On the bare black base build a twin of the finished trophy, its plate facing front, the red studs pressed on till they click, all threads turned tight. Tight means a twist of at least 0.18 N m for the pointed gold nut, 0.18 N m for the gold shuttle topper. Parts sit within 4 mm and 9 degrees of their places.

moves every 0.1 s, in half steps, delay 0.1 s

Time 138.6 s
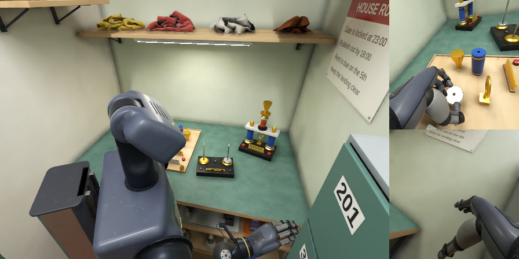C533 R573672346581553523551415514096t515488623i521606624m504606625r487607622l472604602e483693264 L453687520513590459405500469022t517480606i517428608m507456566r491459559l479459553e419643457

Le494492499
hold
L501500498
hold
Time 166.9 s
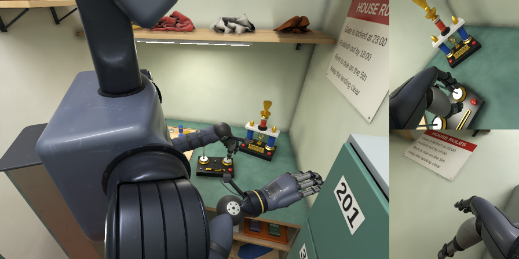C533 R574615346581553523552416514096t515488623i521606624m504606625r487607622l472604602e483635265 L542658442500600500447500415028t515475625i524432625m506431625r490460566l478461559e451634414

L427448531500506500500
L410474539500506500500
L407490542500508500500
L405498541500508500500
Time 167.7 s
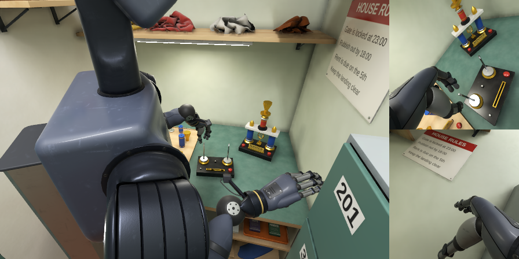C533 R574615346581553523551415514096t515488623i521606624m504606625r487607622l472604602e483635264 L503650459500600500438500422029t515475625i524432625m506431625r490460566l478461559e413620418

L407506542500508500500
L413522538500506500500
L422544533500506500500
L446572522
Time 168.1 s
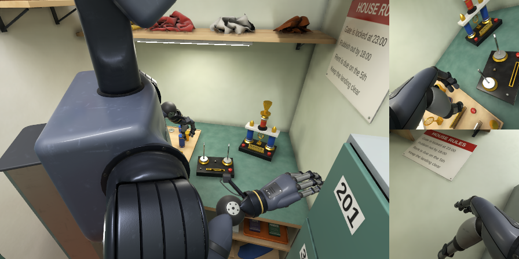C533 R573615346581553523551415514096t515488623i521606624m504606625r487607622l472604602e483635264 L484655467500600499434500425029t515475625i524432625m506431625r490460566l478461559e397609412

L472592514
L489598504
L497592501502500501500t500499500
L501572498
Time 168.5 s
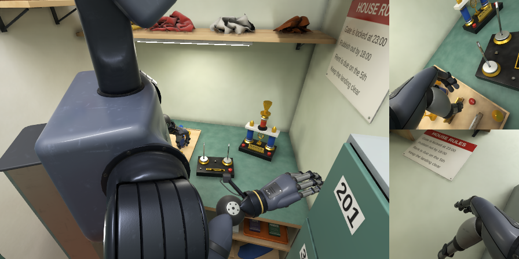C533 R574615346581554523552416514096t515488623i521606624m504606625r487607622l472604602e483635264 L480675469500600500433500425028t515475625i524432625m506431625r490460566l478461559e399612407

L501548498
L501528498
L500514500
hold
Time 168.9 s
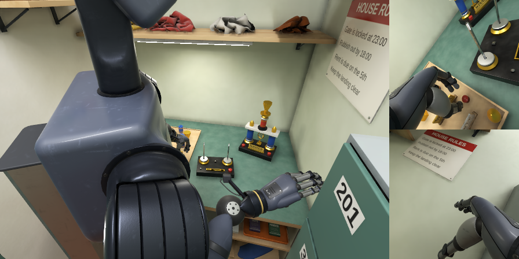C533 R573615346581553523551415514096t515488623i521606624m504606625r487607622l472604602e483635264 L481682469500600500433500425028t515474625i524432625m506431625r490460566l478461559e401615406

hold
hold
L500520500
L500538500
L499542502
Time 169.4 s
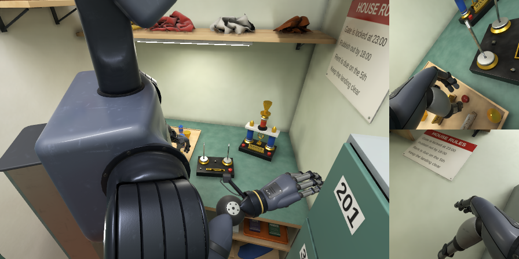C533 R573615346581553523551415514096t515488623i521606624m504606625r487607622l472604602e483635264 L480685469500600500433500425028t515474625i524432625m506431625r490460566l478461559e402616405

L499536502
L500530500
L498522499
L500512500
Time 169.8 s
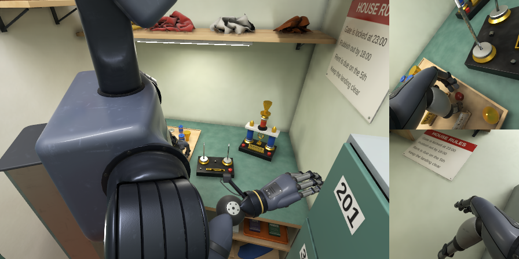C533 R573615346581553523552416514096t515488623i521606624m504606625r487607622l472604602e483635264 L480693469500600500433500425028t515474625i524432625m506431625r490460566l478461559e404618405

hold
hold
hold
Lt501494500i500505500m500504501
hold
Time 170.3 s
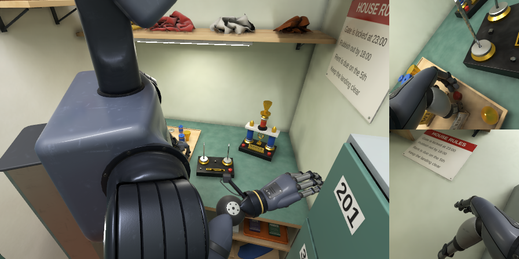C533 R573615346581553523551415514096t515488623i521606624m504606625r487607622l472604602e483635264 L480693469500600500433500425026t515474625i524433626m506432625r490460566l478461559e405618405

Lt500494500i500506500m500505500
Lt500494500i500506500m500506500
Lt500494500i500506500m500506500
Lt500499499i499501499m500506499
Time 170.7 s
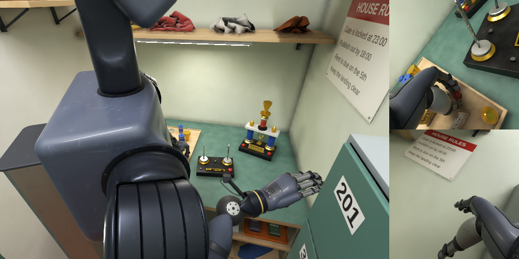C533 R573615346581553523551415514096t515488623i521606624m504606625r487607622l472604602e483635264 L480693469500600500433500425014t515468625i525439626m506439626r490460566l478461559e405618405

Lt500495499i499503499m500502499
Lt501489497i499505498m500503498r500500499
Lt501484495i499508498m500505498r500500497l501500497
Lt502482494i498509497m500507497
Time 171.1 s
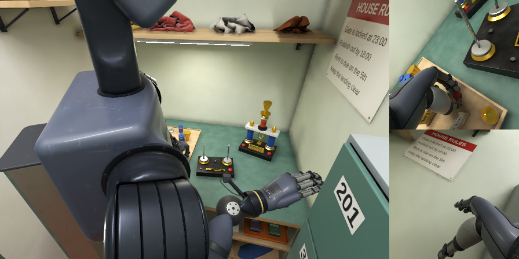C533 R573615346581553523551415514096t515488623i521606624m504606625r487607622l472604602e483635264 L480693469500600500433500425012t515467625i524440626m506440625r490460565l478461558e405618405

L500496500r500500497
L500488500r500500497l501499498
L500476500i498510497l501499498
L500464500r500500497l500499498
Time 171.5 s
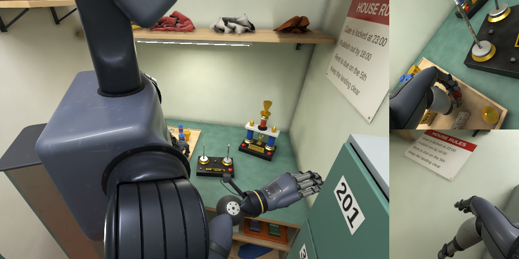C533 R574615346581553523552415514096t515488623i521606624m504606625r487607622l472604602e483635264 L480691469500600500433500425011t515466625i524440626m506440625r490460561l479460555e404617405

L500460500
L500464500r500499497l500500498
L500472500
L500482500r500499498l500499498
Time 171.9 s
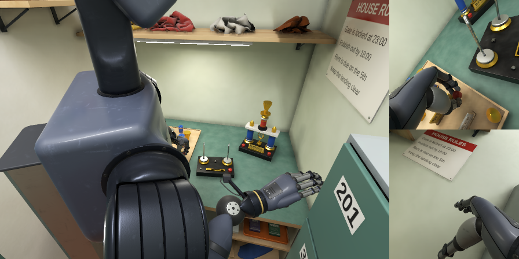C533 R573615346581553523551415514096t515488623i521606624m504606625r487607622l472604602e483635264 L480683469500600500433500425011t515466625i524440626m506440625r490459558l478460553e401615406

L500492500
hold
Lt501485495r500499499l500499499
hold
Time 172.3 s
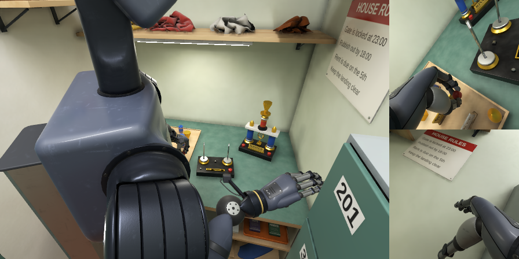C533 R573615346581553523551415514096t515488623i521606624m504606625r487607622l472604602e483635264 L480682469500600500433500425011t515466625i524440626m506440625r490459557l478458551e401615406

hold
L505476494500496500500r500499499e496498498
L514458484500490500500
L529474465500480500500
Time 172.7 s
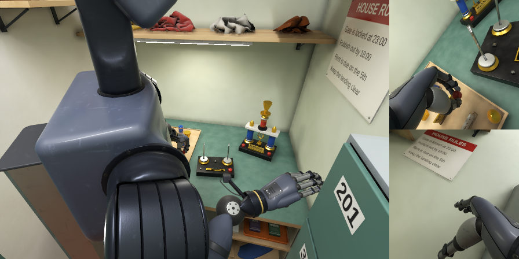C533 R573615346581553523551415514096t515488623i521606624m504606625r487607622l472604602e483635265 L481678468500600500436500423011t514467625i524440626m506440625r490457556l478458551e401615405

L543500447501468503500e553554434
L554514439501464503500e559550441
L556518439501462503500e558540454
L550520441501462503500e556534464
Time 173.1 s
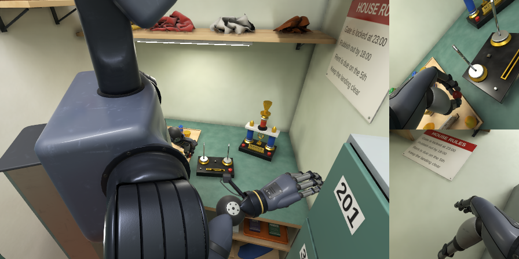C533 R574615346581553523552415514096t515488623i521606624m504606625r487607622l472604602e483635265 L492679455499600500458500409011t514466625i524440626m506440625r490457556l478458551e412625392

L547518444502466501500e551528474
L537514457500474500500e536520492
L526510472500482500500e524512506
L514506484499490502500e512506512
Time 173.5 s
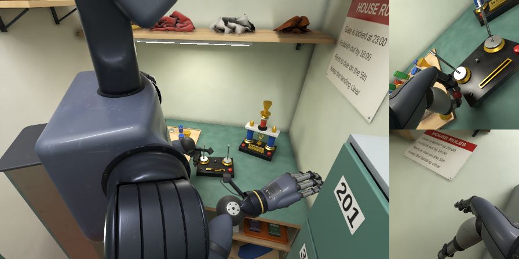C533 R574615346581553523552416514096t515488623i521606624m504606625r487607622l472604602e483635265 L500683446498600501477500403011t514466625i524440626m506440625r490457556l478458551e421630389

L508504492499496502500e503502512
Le500500511
hold
hold
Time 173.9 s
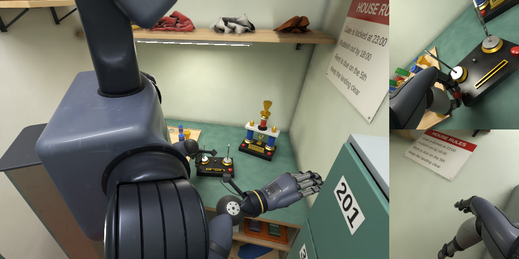C533 R573615346581553523551415514096t515488623i521606624m504606625r487607622l472604602e483635265 L501683445497600500479500402011t514466625i524440626m506440625r490457556l478458551e421630391

L513504495e506502516
L525510494e512504532
L521514496502500501500e510502531
L509514500e503498523
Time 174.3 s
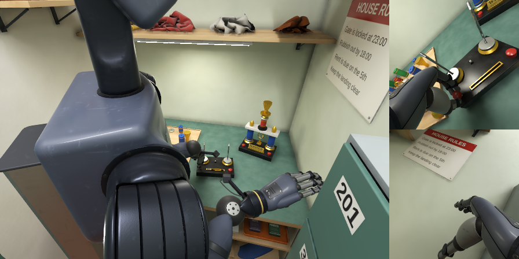C533 R574615346581553523552415514096t515488623i521606624m504606625r487607622l472604602e483635265 L505685444497600501479500402011t514466625i524440626m506440625r490457556l478458551e423631396

L503512499e498496519
L501510498t503484495e498498519
L500510500e499498513
L500510500
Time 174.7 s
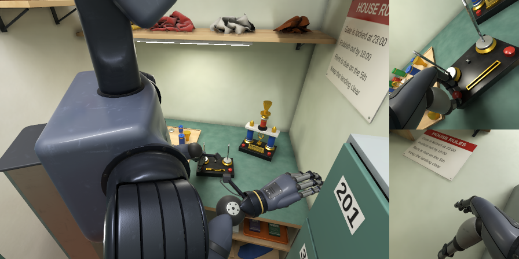C533 R573615346581553523551415514096t515488623i521606624m504606625r487607622l472604602e483635265 L505687444497600501479501402011t515466625i524440626m506440625r490457556l478458551e422630400

hold
hold
hold
Lt501492498i499505499m500504499
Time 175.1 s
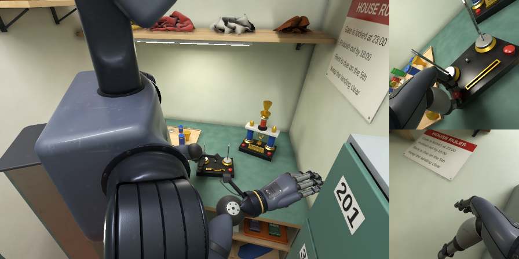C533 R573615346581553523551415514096t515488623i521606624m504606625r487607622l472604602e483635264 L505688444497600501479501402011t515466625i524440626m506440625r490457556l478458551e422630400

Lt499500500i500501500m500501500
Lt500502500i500499500m500499500
Lt500503500i500497500m500497500
Lt501503500i500496500m500496500
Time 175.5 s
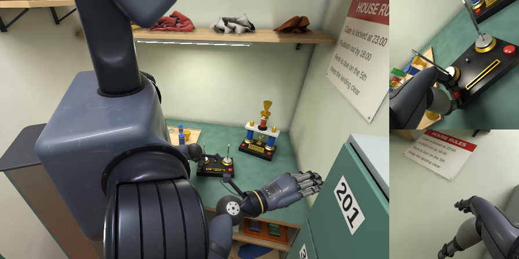C533 R573615346581553523551415514096t515488623i521606624m504606625r487607622l472604602e483635264 L505688444497600501479500402016t514469625i524438626m506438626r490457556l478458551e422630400

Lt501505500i500493500m500493500r500501502l500501501
Li500493499r500502506l501502505
Li499495499m500498500r500501505l500501503
Li500499500r500501503l501501505
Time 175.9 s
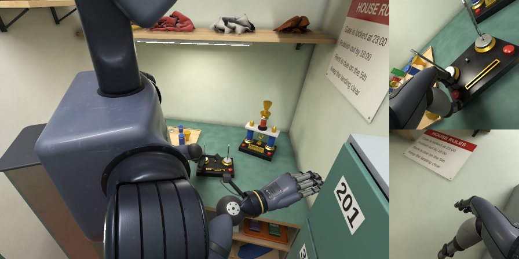C533 R574615346581553523552415514096t515488623i521606624m504606625r487607622l472604602e483635264 L505688444497600501479500402027t515474625i524431625m506432626r490459560l478460554e422630399

Li500501500r500500502l500500503
Li500502500r500500502l500500502
L500498500r500500502l500500502
Lr500500502
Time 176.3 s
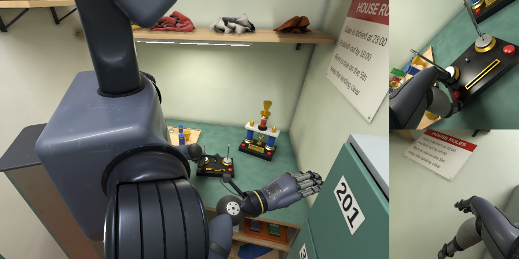C533 R574615346581553523551415514096t515488623i521606624m504606625r487607622l472604602e483635264 L505688444497600501479500402026t515474625i524432625m506433626r490459563l478460558e422630400

L500498500r500500502
Lr500500502
Ll501501501
L500492500499500497500
L501478503498500495500r500500501
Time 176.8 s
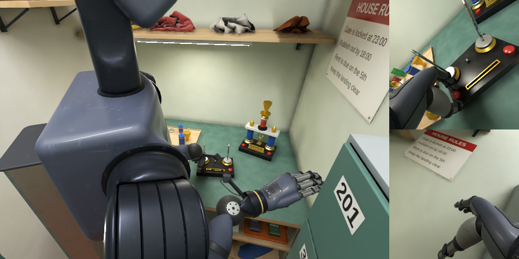C533 R574615346581553523552415514096t515488623i521606624m504606625r487607622l472604602e483635264 L505687444498600501479500402026t515474625i524433625m506433626r490459565l479461560e422630400

L501474503
hold
hold
hold
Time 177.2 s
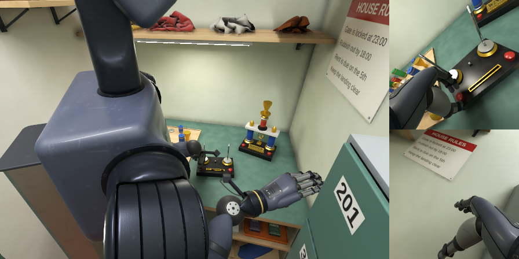C533 R574615346581553523552415514096t515488623i521606624m504606625r487607622l472604602e483635264 L505684445499600500479500402026t515474625i524433625m506433626r490460566l479461560e421629400

Lt500494499i500504500m500506499
hold
Lt500495500i500505500m500505500
Lt500497500i500505500m500504500
Lt500497500i500505500m500504500
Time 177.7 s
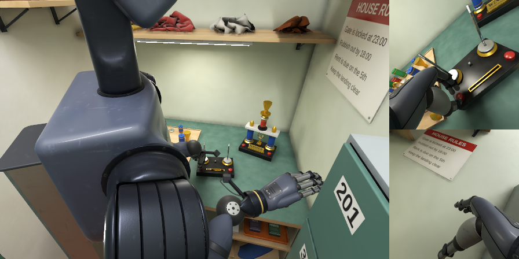C533 R573615346581553523551415514096t515488623i521606624m504606625r487607622l472604602e483635264 L505684445499600500479500402014t515468624i524438625m506440625r490460566l479461560e421629400

Lt500496500i500505500m500505500
Lt500496500i500505500m500505500
Lt500496500i500505500m500505500
Lt500496500i500505500m500505500
